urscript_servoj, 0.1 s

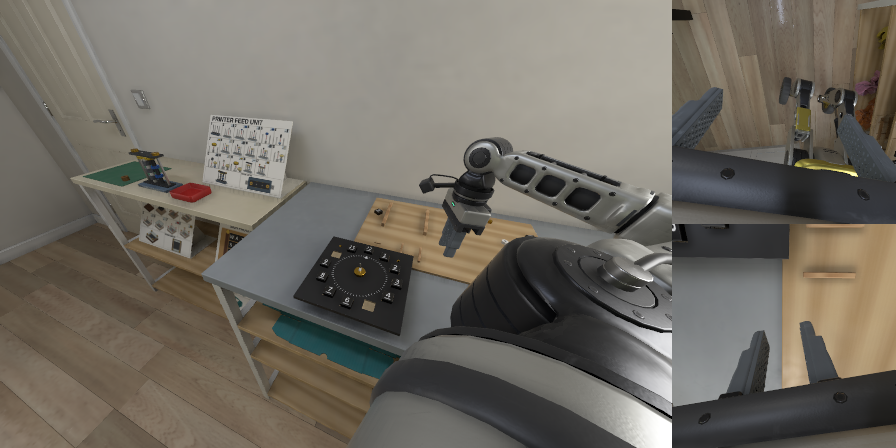R joints 100 128 -92 116 92 -97 135, 167 -534 93, 4 8 -100, 55 -84 -4, 31. L joints 135 59 -100 104 120 -112 49, 360 280 317, 0 0 -100, 0 -100 0, 110. Torso joints 376. Base. Head -49 34. Camera 98 -66 428, 54 -62 -57, -75 -66 0
servoj([1.7395, 2.2372, -1.5976, 2.0177, 1.6096, -1.6849, 2.3522]) # right
rq_move(184) # right
servoj([2.3634, 1.0246, -1.7525, 1.8086, 2.1026, -1.9513, 0.8512]) # left
rq_move(0) # left
set_torso([0.376])
set_base([0.000, 0.000, 0.0000])
set_head([-0.8510, 0.6007])

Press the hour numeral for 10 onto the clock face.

servoj([1.7433, 2.3388, -1.5891, 1.9128, 1.5013, -1.6094, 2.4557]) # right
servoj([2.3637, 1.0237, -1.7524, 1.8079, 2.1028, -1.9519, 0.8516]) # left
set_base([0.000, 0.000, 0.0001])
